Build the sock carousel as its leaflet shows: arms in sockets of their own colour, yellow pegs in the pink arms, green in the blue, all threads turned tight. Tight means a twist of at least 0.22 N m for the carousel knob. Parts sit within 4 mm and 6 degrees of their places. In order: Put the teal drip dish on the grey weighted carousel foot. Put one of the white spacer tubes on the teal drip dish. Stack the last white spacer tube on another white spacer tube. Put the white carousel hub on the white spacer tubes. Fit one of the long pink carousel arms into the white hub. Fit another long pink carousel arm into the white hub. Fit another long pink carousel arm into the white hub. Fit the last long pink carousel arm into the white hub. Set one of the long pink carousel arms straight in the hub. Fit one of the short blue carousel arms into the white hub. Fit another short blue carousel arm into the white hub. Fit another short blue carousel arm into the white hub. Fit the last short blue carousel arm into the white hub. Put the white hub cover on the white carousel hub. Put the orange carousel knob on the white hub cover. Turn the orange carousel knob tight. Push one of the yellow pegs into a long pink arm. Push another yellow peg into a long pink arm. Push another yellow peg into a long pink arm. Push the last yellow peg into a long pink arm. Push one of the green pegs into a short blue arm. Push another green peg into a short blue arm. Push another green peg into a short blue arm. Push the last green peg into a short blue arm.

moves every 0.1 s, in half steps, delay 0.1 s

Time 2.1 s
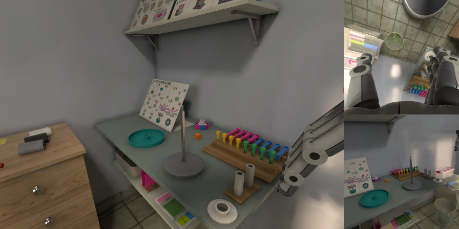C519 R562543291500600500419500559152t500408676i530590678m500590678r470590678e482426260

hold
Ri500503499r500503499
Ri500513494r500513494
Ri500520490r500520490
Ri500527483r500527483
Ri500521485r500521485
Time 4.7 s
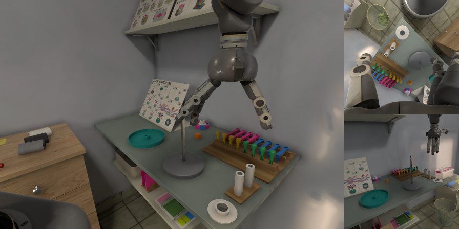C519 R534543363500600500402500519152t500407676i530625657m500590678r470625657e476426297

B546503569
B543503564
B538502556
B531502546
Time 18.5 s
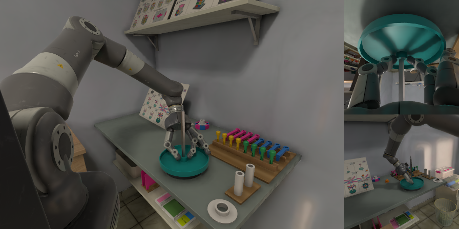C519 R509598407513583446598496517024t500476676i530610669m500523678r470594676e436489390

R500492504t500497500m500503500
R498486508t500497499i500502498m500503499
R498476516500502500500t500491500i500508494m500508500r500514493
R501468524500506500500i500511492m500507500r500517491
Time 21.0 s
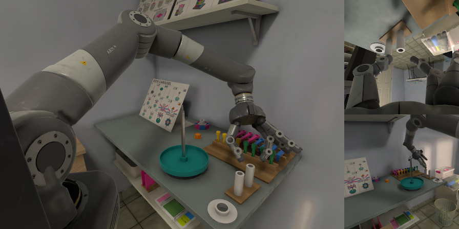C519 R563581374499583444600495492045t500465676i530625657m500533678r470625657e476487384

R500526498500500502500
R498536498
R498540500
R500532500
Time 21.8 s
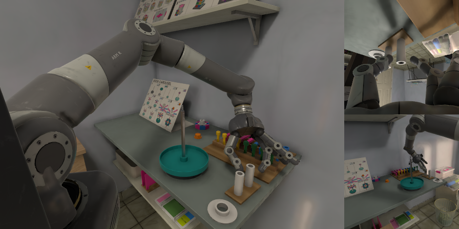C519 R563591374499582443600496492045t500465676i530625657m500533678r470625657e478493386

R500500500t500505500m500495500
hold
Rt500505500m500495500
Rt500505500m500495500
Rt500505500m500495500
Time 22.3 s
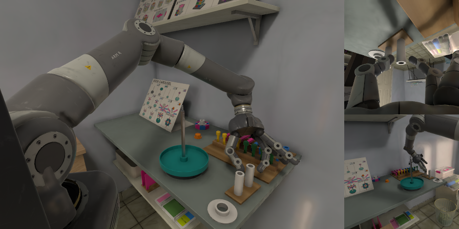C519 R563591374499583444600496492036t500469676i530625657m500529678r470625657e478493386

Rt500505500m500495500
Rt500505500m500495500
Rt500505500m500495500
Rt500505500m500495500
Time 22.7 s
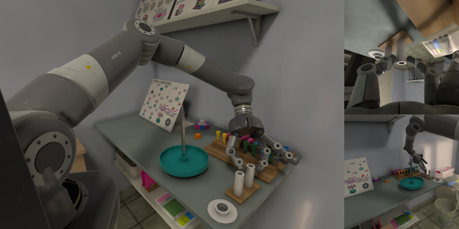C519 R563591374499583444600496492025t500475676i530625657m500523678r470625657e478493386

Rt500504498i500499501m500492497
Rt500514494i500493506m500476489r500496503
Rt500523489m500463480r500493506
R500496500t500526488i500492506m500461479r500493506
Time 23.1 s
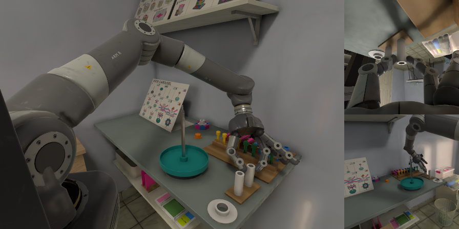C519 R563591374499583444600496492020t500477675i530623658m500521678r470623658e478493386

R500490500i500492506r500492506
R500482500i500492506r500492506
R500472500i500492505r500492506
R498460502i500492505r500492505
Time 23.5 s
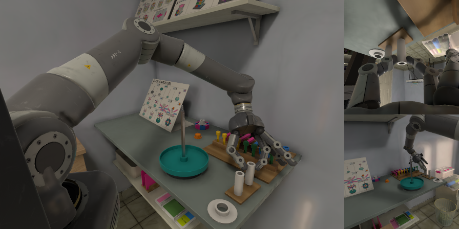C519 R563589374499583444600496492019t500478675i530613666m500520677r470614666e478491386

R494450504500498500500i500492505
R484440512500494500500i500492505
R472434523500490500500i500492504r500495503
R457428531500484500500i500494503r500493503
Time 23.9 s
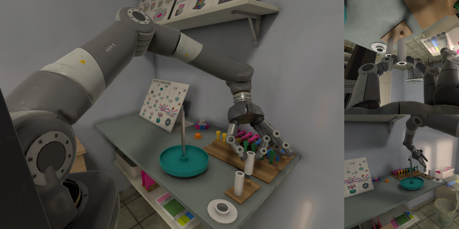C519 R561578375500583444600496494019t500478675i530603672m500520677r470605671e474485384

R441424533500476500500i500495502r500494503e424446484
R427422532500474500500i500496502r500496502
R421424530498474500500r500495502
R421424526498474502500
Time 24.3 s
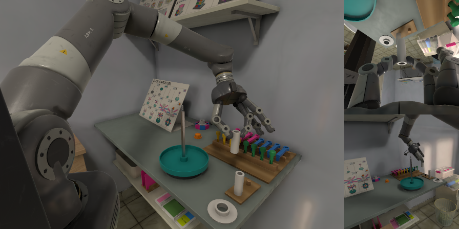C519 R549562383510584446599495510019t500478675i530596676m500520677r470599675e458472379

R421422526496478502500
R423420528496484502500
R427422532496490502500
R431424538
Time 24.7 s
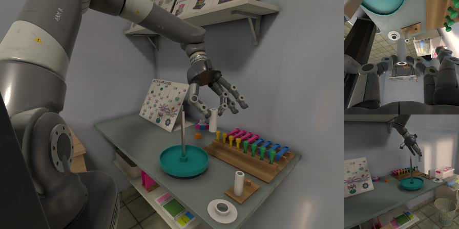C519 R532544389519583448596495528019t500478675i530595677m500520677r470594676e442459368

R431428548498506500500
R437440555498512500500
R445456555498516502500
R457472547498516502500
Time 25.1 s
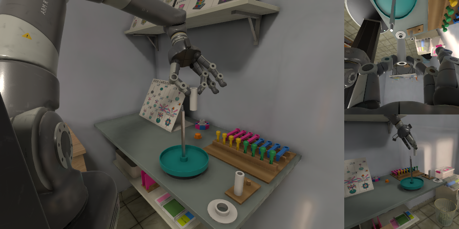C519 R517528399519583447596495526019t500478675i530595677m500520677r470594676e436457364

R471486535498512502500
R484496520498508502500
hold
hold
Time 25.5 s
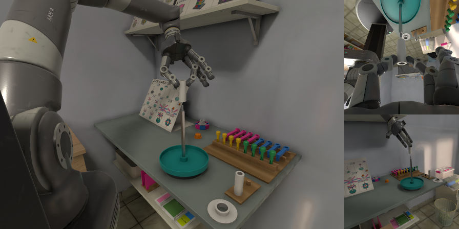C519 R509524407513583445598496518019t500478675i530595677m500520677r470594676e437460369

hold
hold
R498506500500500498500
R496512500500498498500
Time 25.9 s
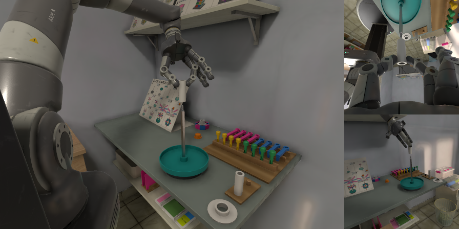C519 R510524407513583445598496517019t500478675i530595677m500520677r470594676e437461369

R496522500500498498500
R498528498500498496500
R500532500
R498536500
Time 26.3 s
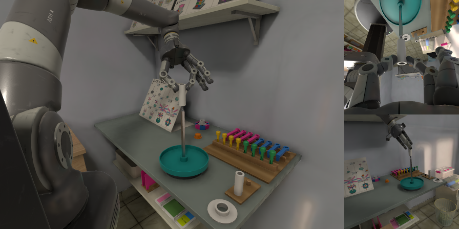C519 R509529407515582445598494519019t500478675i530595677m500520677r470594676e435461369

R500544500
R500554500e490516514
R500566500e488522518
R500576500502500500500e490524520
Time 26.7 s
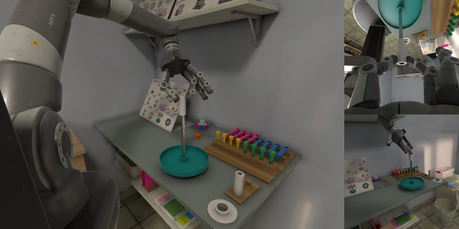C519 R509539406515582445598494519019t500478675i530595677m500520677r470594676e434464372

R500578500
R500578500
R500580500
R500580500
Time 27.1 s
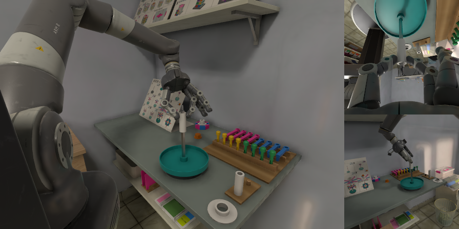C519 R509557406515582445598494518019t500478675i530595677m500520677r470594676e433470377

R498580500
R500578500
R500566500
R500550498
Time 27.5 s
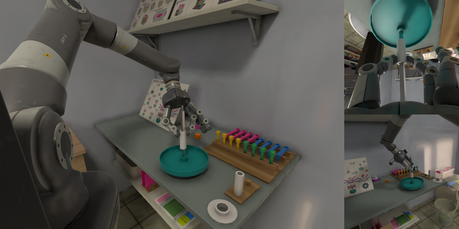C519 R509575407515582445598494518019t500478675i530595677m500520677r470594676e433478383

R500530500
R500514500
R500504500
hold
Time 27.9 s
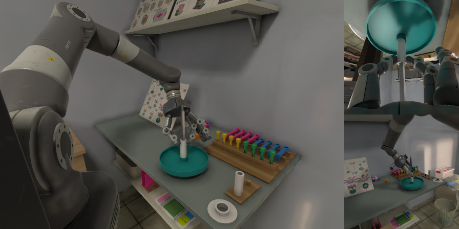C519 R509582406515582445598494519019t500478675i530595677m500520677r470594676e433481385

hold
Rt500513496m500479492
R500500500t500500501m500499500
R500498500t500498500m500501500
R500496500t500498500m500502500
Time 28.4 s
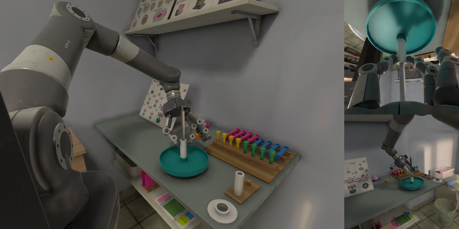C519 R509582406515582446598494519022t500477675i530595677m500522678r470594676e433481385

R498492504t500497499m500503499
R498486508t500492500i500509496m500508500r500509496
R496478516t500491500i500517491m500508500r500517491
R501472524500502500500t500494501i500521487r500517490
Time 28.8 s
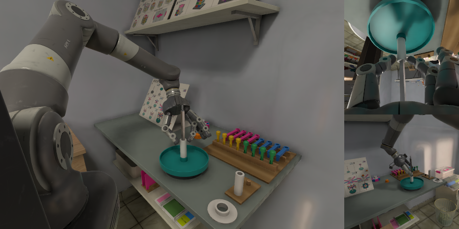C519 R509580408516583446598494519033t500471675i530600674m500527678r470599674e433480385

R517468532498510500500i500518487r500516489
R537470533498516500500t500499500i500512490r500514490
R567480525498522502500t500499500i500508493r500510492
R586488510500526502500i500505496r500507495
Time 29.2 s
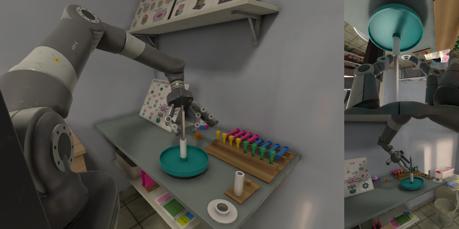C519 R514573415511582444599494510041t500467676i530620660m500531678r470620661e438483387

R598498486500524500500
R595506460500518500500
R581510436e546508499
R570512418500498500500
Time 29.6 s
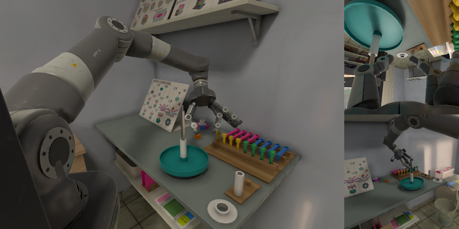C519 R534573409501582443600495494041t500467676i530624657m500531678r470624657e458490390

R554514407500490500500
R542514397500484500500
R532516391502480500500
R524516393502480498500
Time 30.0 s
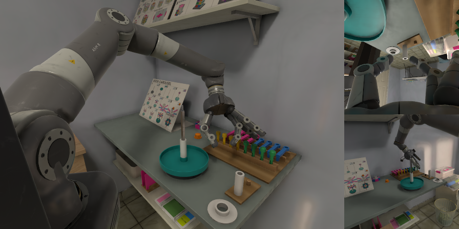C519 R546577388505582443600496503041t500467676i530624657m500531678r470624657e460485387

R518516404500480498500
R514516420500482500500
R511512442500488500500
R507508464
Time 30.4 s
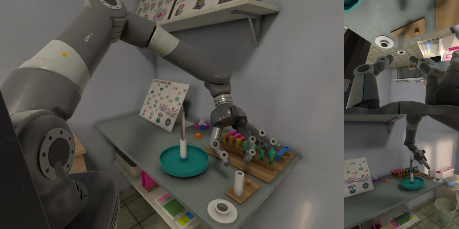C519 R550580368512582445599496516041t500467676i530624657m500531678r470624657e458477382

R504504484500498498500
hold
hold
hold
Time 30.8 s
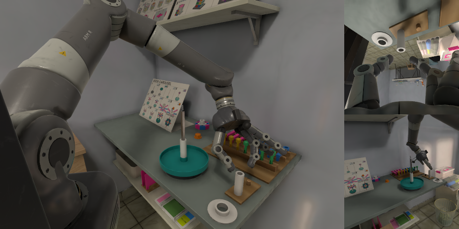C519 R551581365514582445598495517041t500467676i530624657m500531678r470624657e458475381

R500512500
R498526500
R500536502500498500500
R500540502
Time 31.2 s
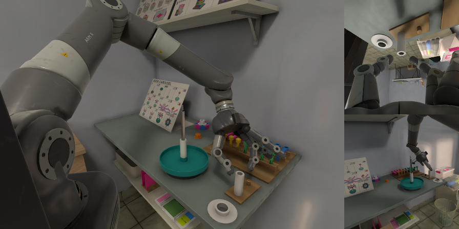C519 R550585365514582445598495518041t500467676i530624657m500531678r470624657e458477382

R500532500e504522514
R500520500
hold
hold
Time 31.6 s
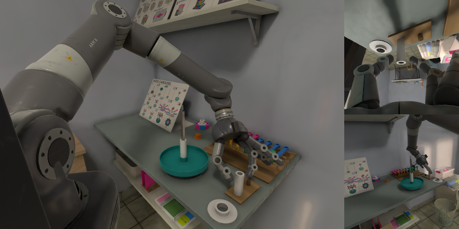C519 R550591365514582445598495518041t500467676i530624657m500531678r470624657e459481385

hold
R500500500
Rt500504500m500497500
Rm500496500
Rt500504500m500496500
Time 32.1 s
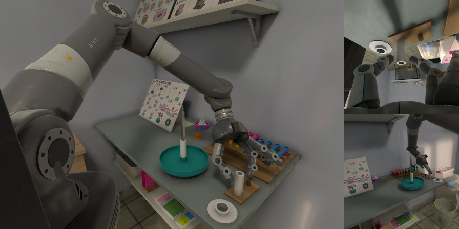C519 R551591365514582445598495518039t500468676i530624657m500530678r470624657e459481385

Rt500504500m500496500
Rt500504500m500496500
Rt500504500m500496500
Rt500504500m500496500
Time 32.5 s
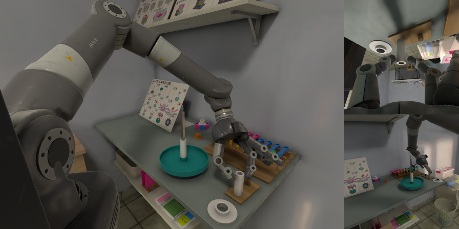C519 R550591365514582445598495518029t500473676i530624657m500525678r470624657e459481385

Rt500504500m500496500
Rt500504500m500496500
Rt500504500m500496500
Rt500504499m500494498
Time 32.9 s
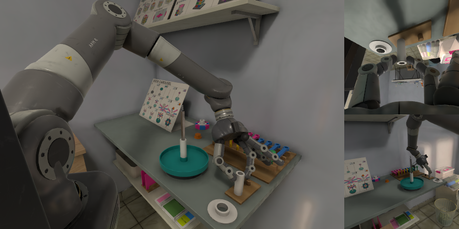C519 R550591365514582445598495518022t500477676i530624657m500522678r470624657e459481385

Rt500513495i500494505m500478491r500496504
Rt500522490i500493506m500465482r500493506
Rt500525488i500492506m500462480r500493506
Rt500526488i500492506m500462480r500492506
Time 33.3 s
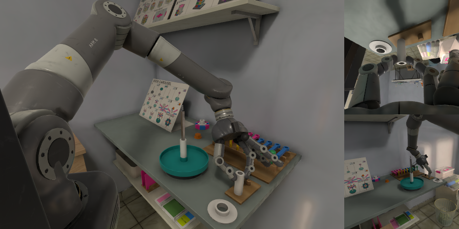C519 R551591365514582445598495518017t500478675i530619662m500519677r470620661e459481385

R500494500i500492506r500492506
R500486500t500525489i500492505r500492506
R500474498i500492505r500492505
R498462500i500492505r500493504
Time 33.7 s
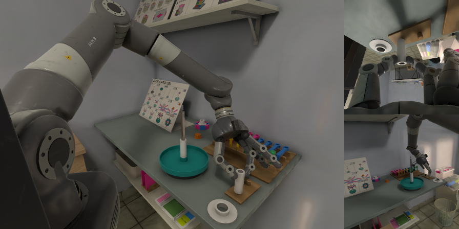C519 R551589365514582445598495518017t500479675i530609669m500519677r470611668e459480384

R492448506i500492505
R486438514i500492504r500494503
R473430525r500494503
R459424537498498502500i500496502r500494503
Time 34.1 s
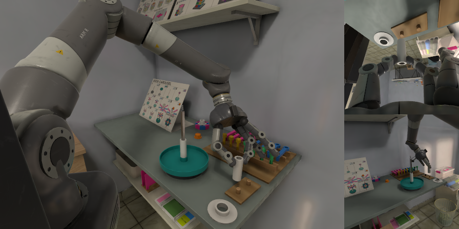C519 R548577367514583445598495518017t500479675i530599675m500519677r470602673e456474381

R447418549i500496501r500495502
R439412555498496500500i500497501r500495502
R437410555498496500500
R437410555498496500500
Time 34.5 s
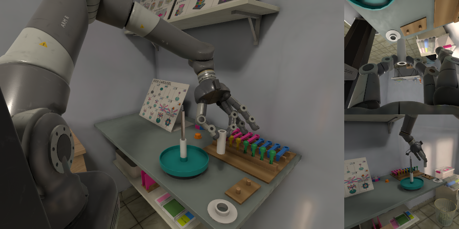C519 R536558378516583446598495521017t500479675i530594676m500519677r470596676e445465374

R437410553498496502500
R437408555498498502500e468484479
R439414559
R439424565
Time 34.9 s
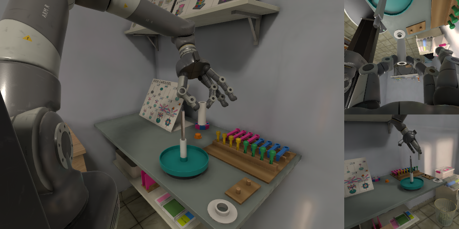C519 R522538390518583447597495524017t500479675i530595676m500519677r470595676e436459367

R445440563496506502500
R451456559498510502500
R465476549498508502500
R479490532498506502500
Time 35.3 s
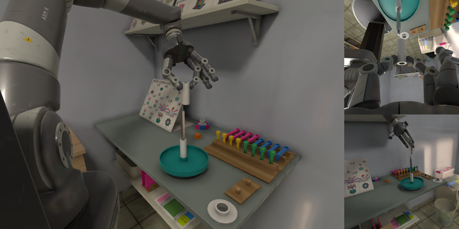C519 R511525404515583446598495520017t500479675i530595676m500519677r470595676e434460368

R490498516
R498500504500502500500
hold
hold
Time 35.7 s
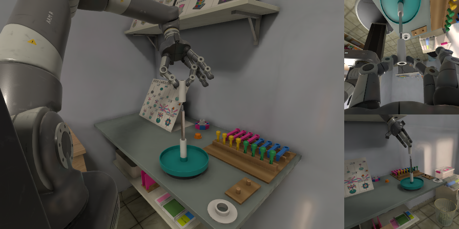C519 R509524407514582445598495518017t500479675i530595676m500519677r470595676e435462370

hold
Re512490494
Re524480483
Re530478479
Re530480479
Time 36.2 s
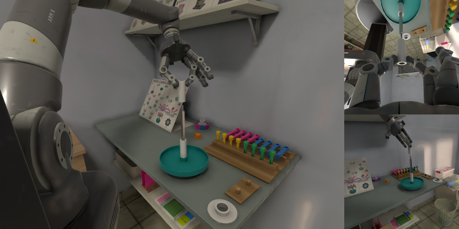C519 R509525407514582445598495518017t500479675i530595676m500519677r470595676e437460369

Re530480481
Re530482481
Re532484483
Re530486483
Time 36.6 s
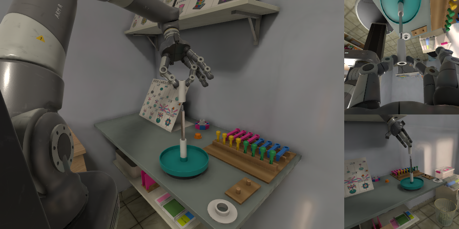C519 R509525407514582445598495518017t500479675i530595676m500519677r470595676e444456364

Re530488483
R500500500e530488485
Re530490485
Re528492485
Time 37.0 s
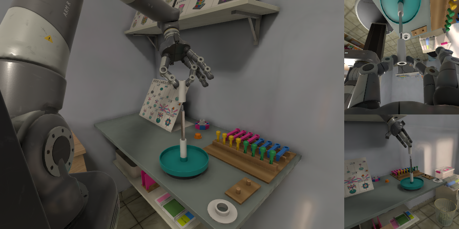C519 R509525407514582445598495518017t500479675i530595676m500519677r470595676e450453361

Re528494487
Re528494487
hold
hold
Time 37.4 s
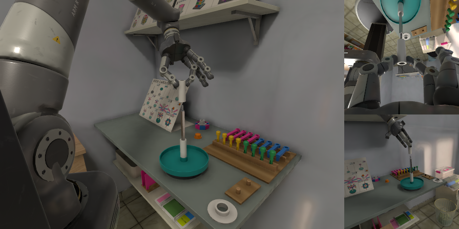C519 R509524407514582445598495518017t500479675i530595676m500519677r470595676e457452358

hold
R500506500
R500512498
R498520498500498498500
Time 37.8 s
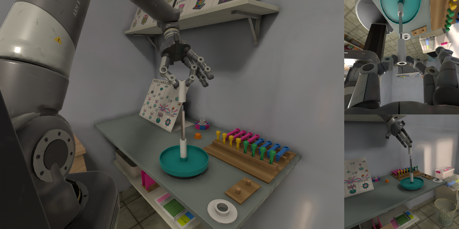C519 R509525407514582445598495518017t500479675i530595676m500519677r470595676e457452357

R496526500
R498532500
R500536500
R500544500
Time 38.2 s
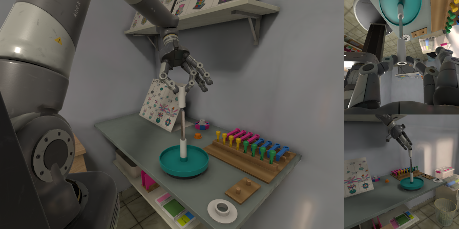C519 R509531407515582445598494519017t500479675i530595676m500519677r470595676e457452358

R500552500
R500564500e510508510
R500574500
R500578500
